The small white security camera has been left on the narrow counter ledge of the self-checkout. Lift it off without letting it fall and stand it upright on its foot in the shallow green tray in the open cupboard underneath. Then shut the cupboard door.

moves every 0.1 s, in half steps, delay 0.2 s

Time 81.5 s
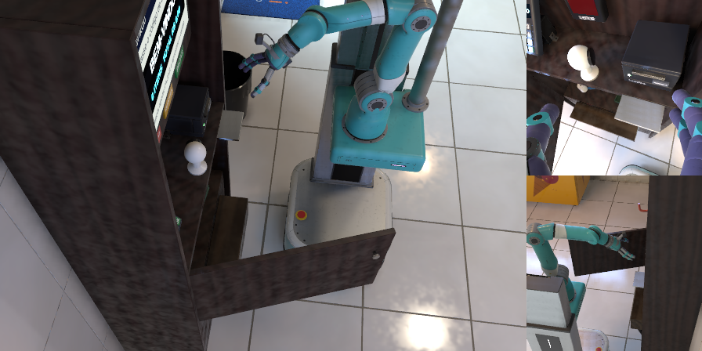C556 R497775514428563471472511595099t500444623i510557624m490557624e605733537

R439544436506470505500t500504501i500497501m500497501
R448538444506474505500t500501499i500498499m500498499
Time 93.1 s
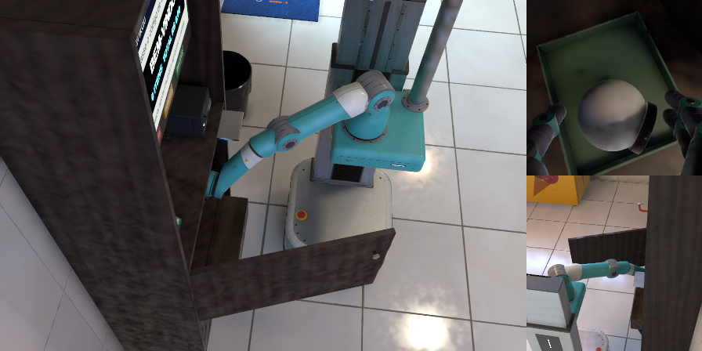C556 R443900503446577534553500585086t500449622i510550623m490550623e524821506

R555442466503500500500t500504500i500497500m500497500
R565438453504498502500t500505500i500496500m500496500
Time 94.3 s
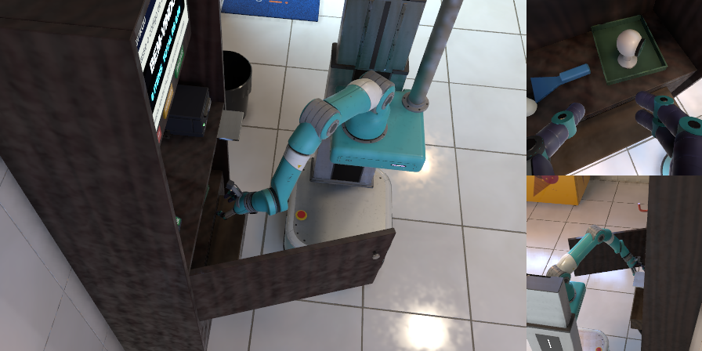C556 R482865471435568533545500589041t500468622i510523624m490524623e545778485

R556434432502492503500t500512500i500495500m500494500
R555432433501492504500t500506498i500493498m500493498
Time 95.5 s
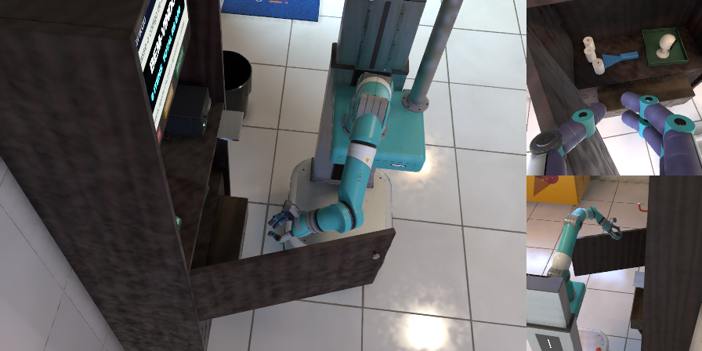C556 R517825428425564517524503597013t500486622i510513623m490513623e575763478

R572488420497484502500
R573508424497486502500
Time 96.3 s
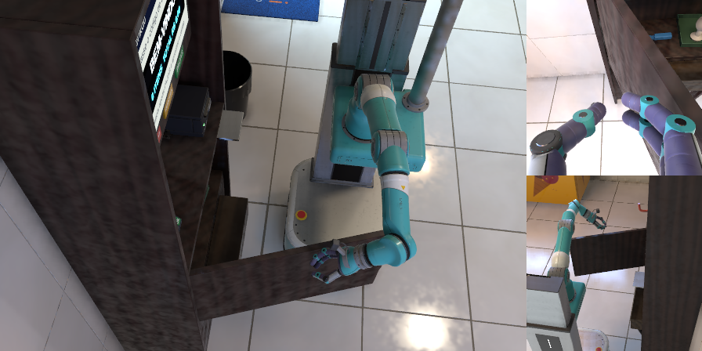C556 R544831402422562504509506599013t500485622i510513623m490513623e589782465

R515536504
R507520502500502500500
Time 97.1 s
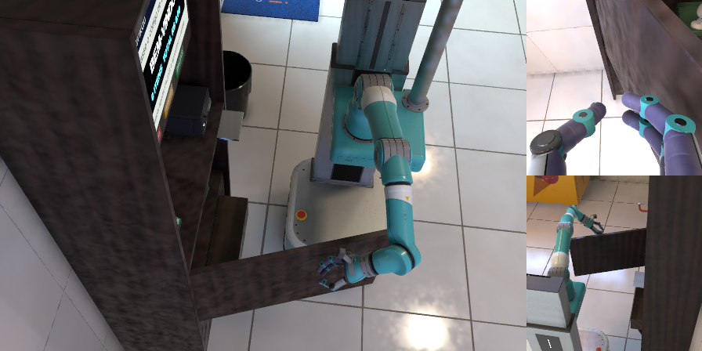C556 R548840403422562505511506599013t500485622i510513623m490513623e592788463

R492510539503510498500
R489508541503510498500
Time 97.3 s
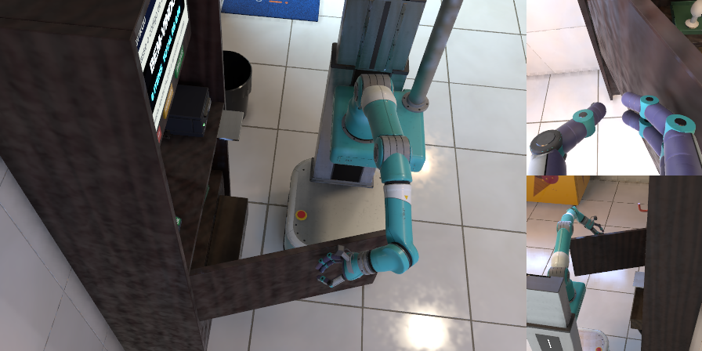C556 R548841406422562508514505599013t500485622i510513623m490513623e592786464

R486504548503510498500
R481500557503510498500
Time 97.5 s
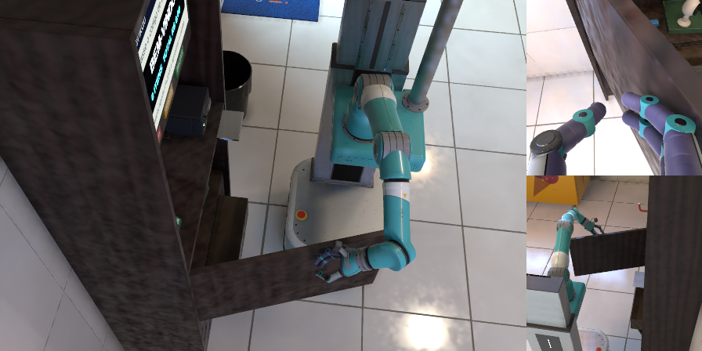C556 R547842410423563511518504598013t500485622i510512623m490513623e591783465

R478498567503512498500i500501500
R474500578503512498500
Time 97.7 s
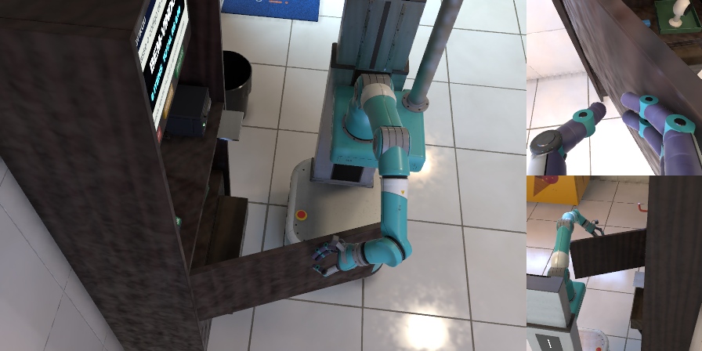C556 R545843416424563514521503598013t500485622i510513623m490513623e590779466

R468498587506512498500
R465498592506512498500i500502501
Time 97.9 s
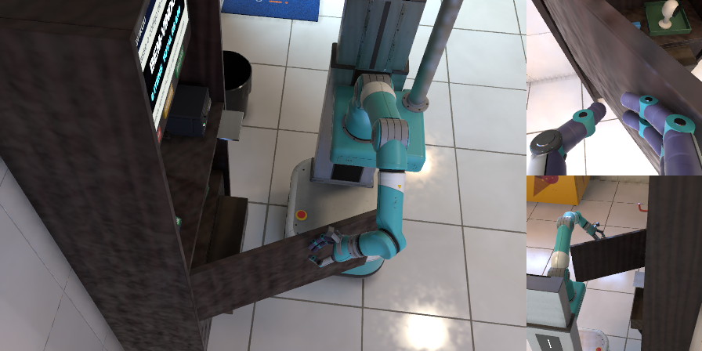C556 R543843423425564518525502597013t500485622i510512623m490513623e588774468

R460498593503514498500i500502501
R455500589502512499500
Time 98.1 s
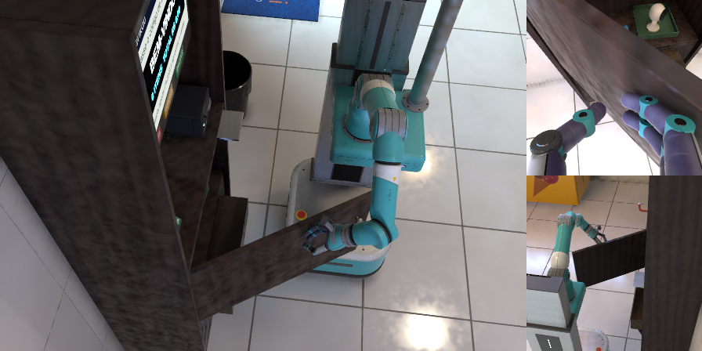C556 R539843432426564522528500596013t500485622i510512623m490513623e586769472

R451498587502510499500
R447498586504510499500
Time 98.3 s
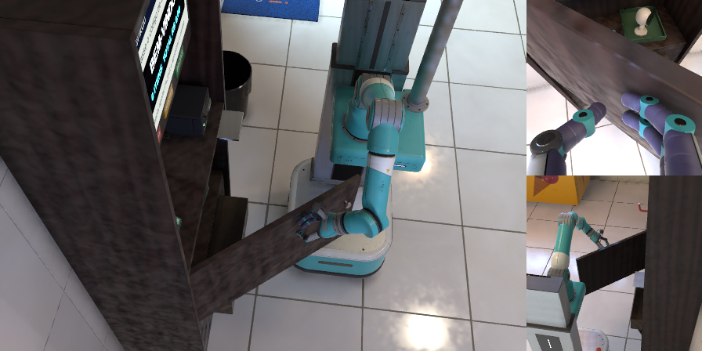C556 R535843442428564525533500594013t500485622i510513623m490513623e584763475

R440498583503510500500
R436500578502508499500i500501500
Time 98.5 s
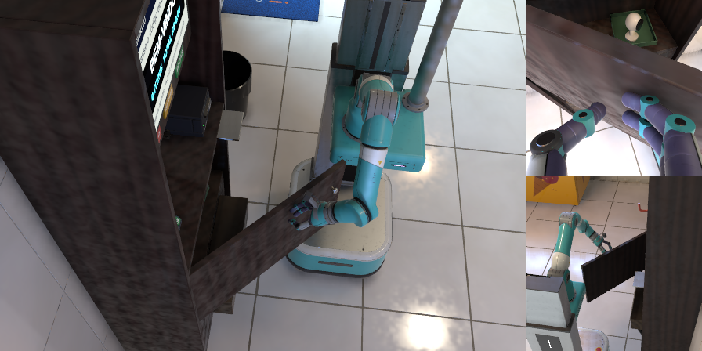C556 R530842451429564528536499593013t500485622i510513623m490513623e580759479

R434500575502506499500
R430500570
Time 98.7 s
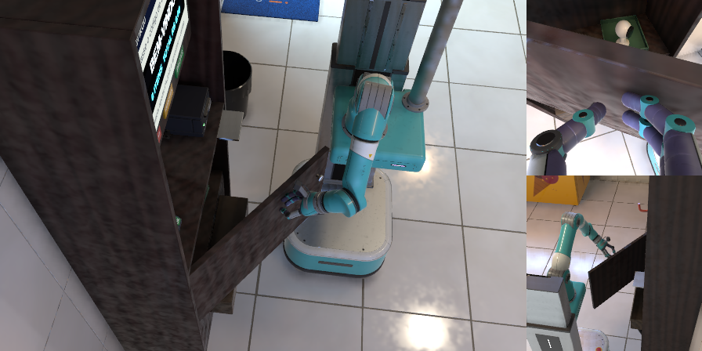C556 R523842460430564531539498592013t500485622i510513623m490513623e577757482

R427498566500504500500
R428498560500504500500
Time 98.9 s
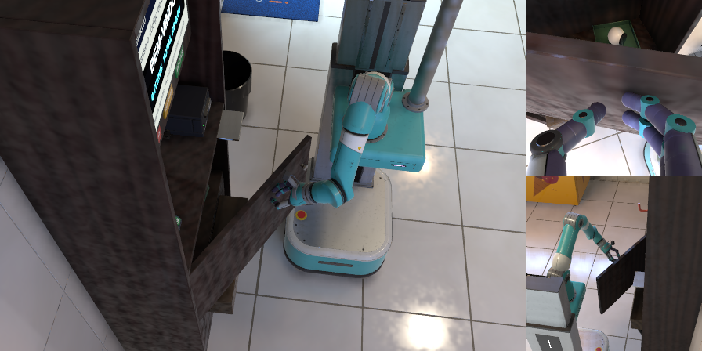C556 R516843468431564532540498591013t500485622i510513623m490513623e572754486

R430498553500504503500
R433500544
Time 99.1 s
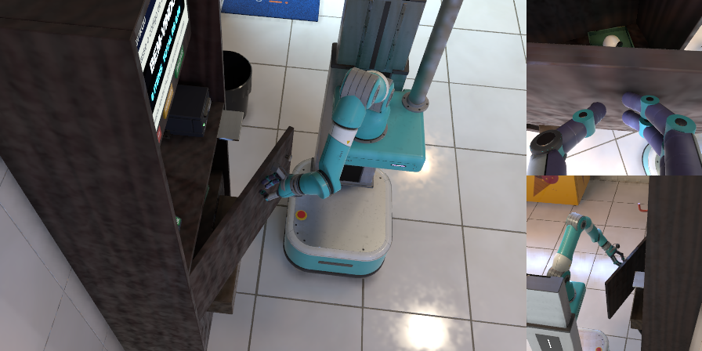C556 R509842474431565533542498591013t500485622i510514623m490513623e567753489

R434500535498502501500
R436500528498500501500
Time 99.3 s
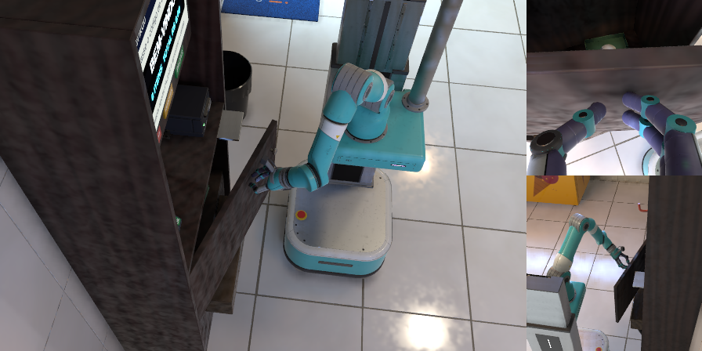C556 R501842480431564534543498590014t500485622i510514623m490513623e563753492

R441500522497500502500
R448500517
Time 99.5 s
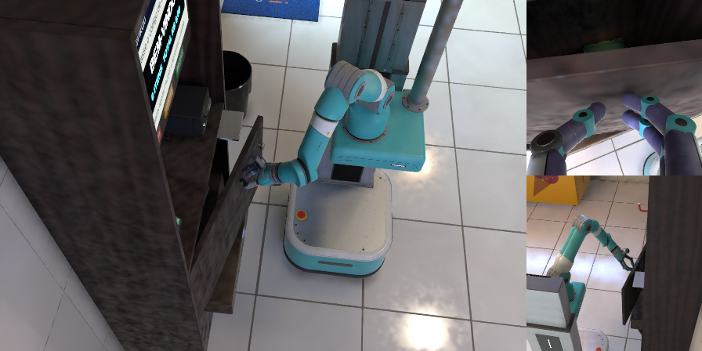C556 R494842483431564534543499590014t500485622i510514623m490513623e559753494

R455498514498500504500
R461500512
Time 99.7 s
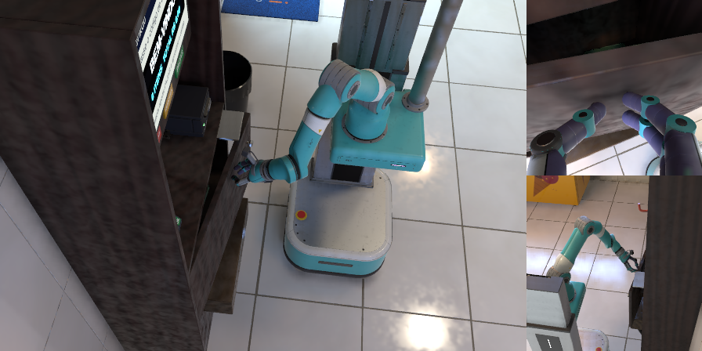C556 R488842485431564533543500590014t500485622i510514623m490513623e556754496

R466500508
R472500506498498501500
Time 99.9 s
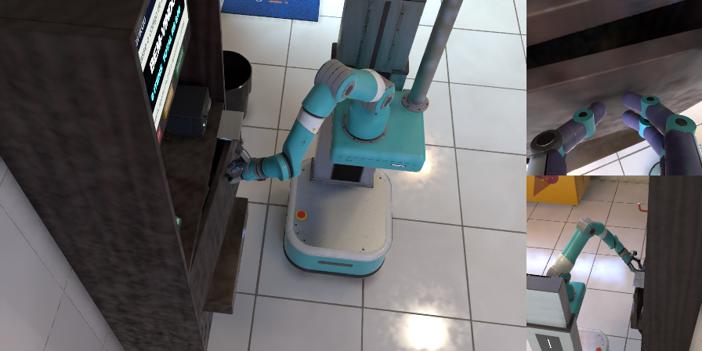C556 R484842487430564533543501590014t500485622i510514623m490513623e553755497

R479498506
R488498504
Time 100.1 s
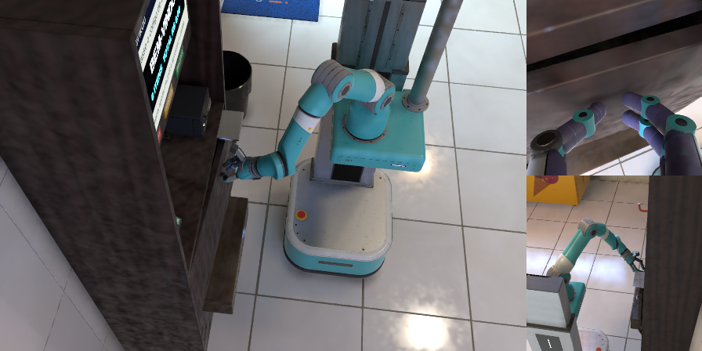C556 R480842488430564533543501590014t500485622i510514623m490513623e551756498

hold
hold
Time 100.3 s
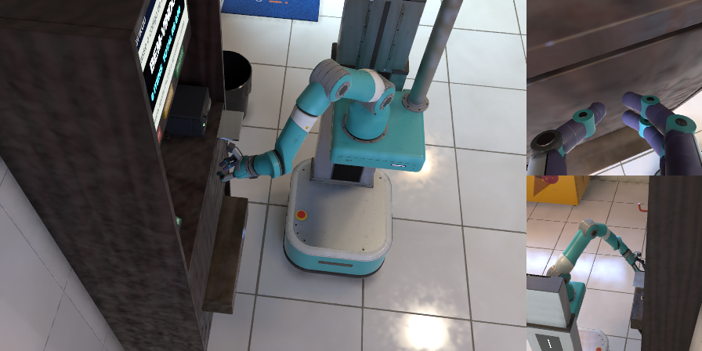C556 R478842488430564532543502590014t500485622i510514623m490513623e550756499

hold
R520500497t500495500i500504500m500505500
R542500493t500487500i500513500m500513500
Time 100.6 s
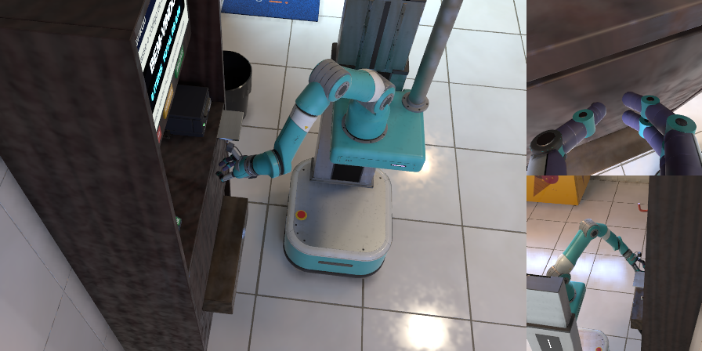C556 R478842488430564532543502590014t500485622i510514623m490513623e550756499

R564492492t500480500i500520500m500521500
R574486492t500475500i500525500m500525500
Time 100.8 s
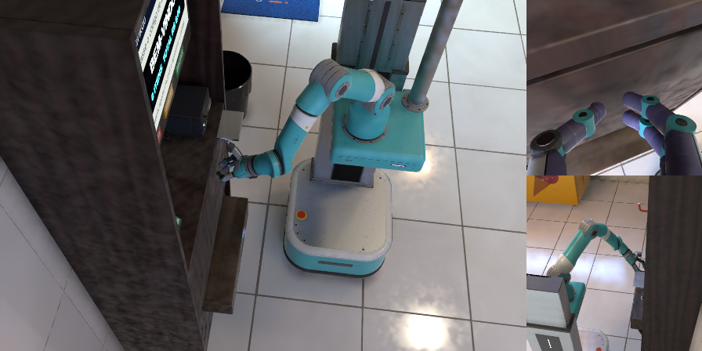C556 R480842488430564532543502590015t500485622i510515623m490514623e551756499

R578478491t500476500i500527500m500527500
R576472490502502499500t500473500i500527500m500526500
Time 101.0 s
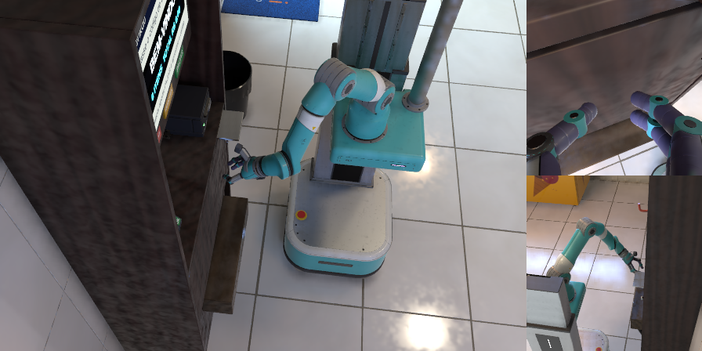C556 R486842487429563532542502591036t500474622i510524623m490524624e554754498

R567474492t500480501i500519500m500519500
R555478493i500511499m500511499
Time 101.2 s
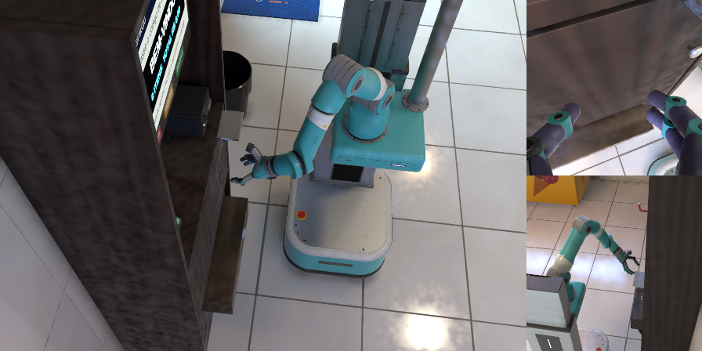C556 R494839486429563531542502591067t500459623i510540624m490540624e559751498

R542484496t500494499i500507499m500507499
R530488497
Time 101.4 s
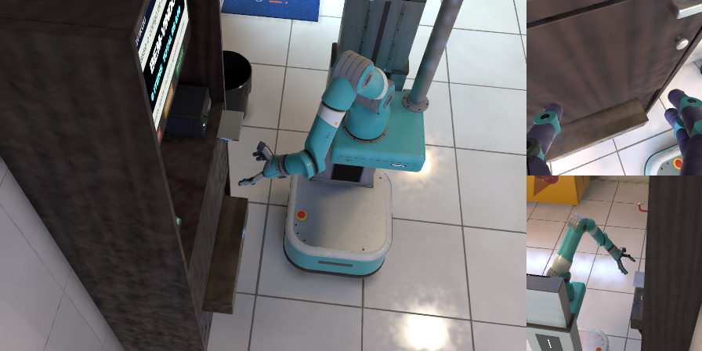C556 R501837485429563532543502590099t500443623i510556624m490556624e564748498

R518492497
hold
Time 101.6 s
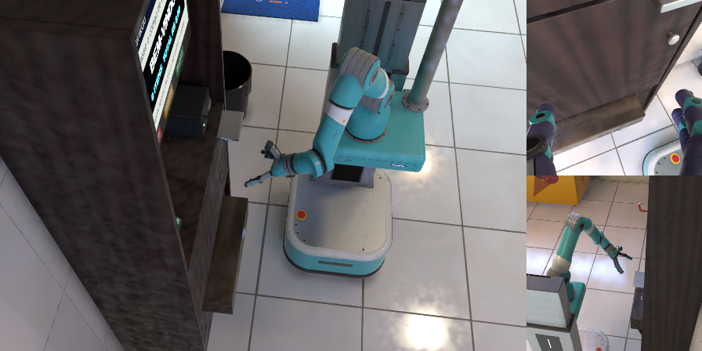C556 R506835485430563532543502590106t500438623i510560623m490560624e567746499

hold
hold
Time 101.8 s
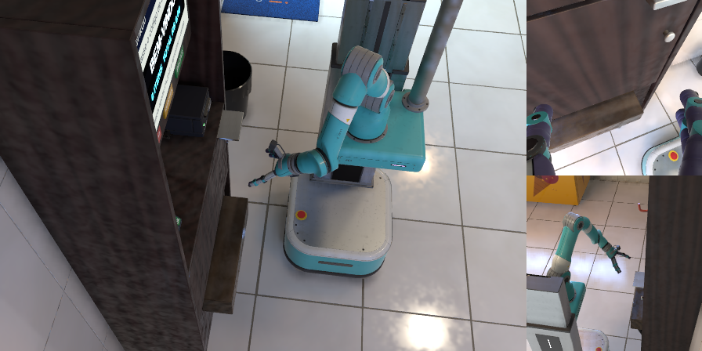C556 R508834484430563532543502590106t500437623i510563623m490563623e569745500

hold
hold
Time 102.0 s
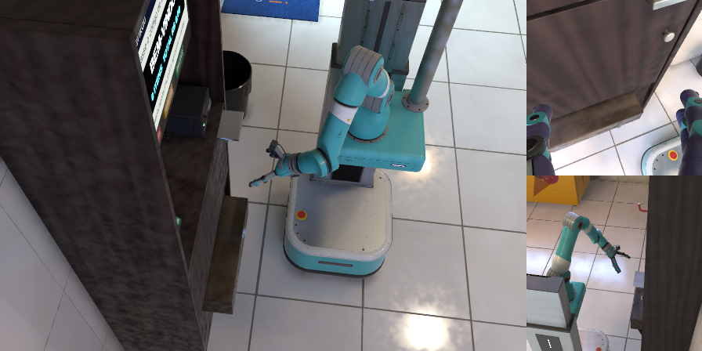C556 R508834484430563532543501590106t500437622i510563623m490563623e569745500

hold
hold
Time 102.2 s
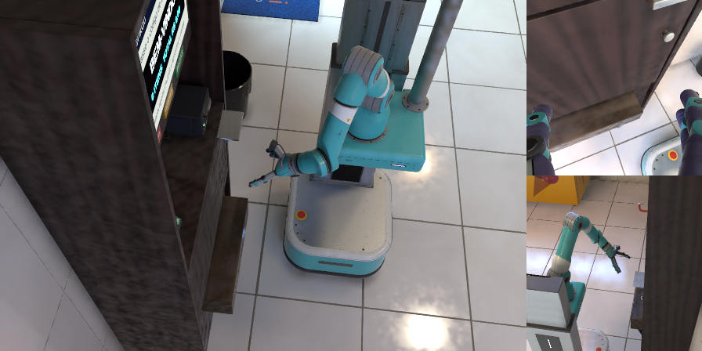C556 R508834484430564533543501590106t500437622i510563623m490563623e569745500

hold
hold
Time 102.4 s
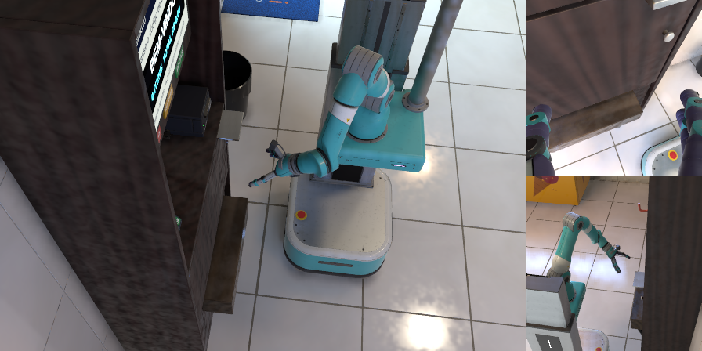C556 R508834484430564533543501590106t500437622i510563623m490563623e569745500

hold
hold
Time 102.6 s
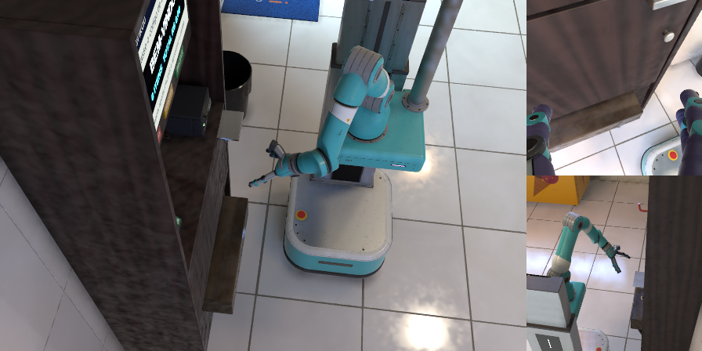C556 R508834484430564533543501590106t500437622i510563623m490563623e569745500

done
